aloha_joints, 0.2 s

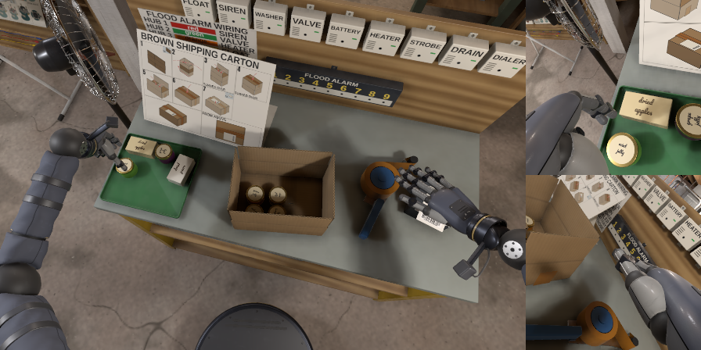R joints 21 99 -35 112 122 -29 -38, 473 -388 231, 18 13 -97, 80 56 23, 27, tips 55 104 74, 26 141 100, 4 151 106, -17 144 98, -40 123 85. L joints 51 49 -43 72 52 -73 48, 635 408 117, -12 -28 -95, -82 -51 25, 84, tips 15 3 124, 24 -96 125, 6 -96 125, -10 -40 66, -22 -39 59. Torso joints 798. Base. Camera 242 -37 992, 37 3 -93, 5 -100 -1
[0.885, 0.847, -0.744, 1.248, 0.909, -1.283, 0.838, 0.88, 0.015, 0.003, 0.124, 0.024, -0.096, 0.125, 0.006, -0.096, 0.125, -0.010, -0.040, 0.066, -0.022, -0.039, 0.059, 0.374, 1.725, -0.617, 1.951, 2.126, -0.502, -0.656, 0.28, 0.055, 0.104, 0.074, 0.026, 0.141, 0.100, 0.004, 0.151, 0.106, -0.017, 0.144, 0.098, -0.040, 0.123, 0.085, 0.798, 0.000, 0.000, 0.000]

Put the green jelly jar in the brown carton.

[0.880, 0.853, -0.742, 1.240, 0.898, -1.269, 0.844, 0.88, 0.015, 0.003, 0.124, 0.024, -0.096, 0.125, 0.006, -0.096, 0.125, -0.010, -0.041, 0.066, -0.021, -0.039, 0.059, 0.374, 1.726, -0.618, 1.951, 2.127, -0.501, -0.657, 0.28, 0.055, 0.103, 0.075, 0.027, 0.144, 0.096, 0.004, 0.154, 0.101, -0.017, 0.144, 0.098, -0.040, 0.123, 0.085, 0.798, 0.000, 0.000, 0.000]
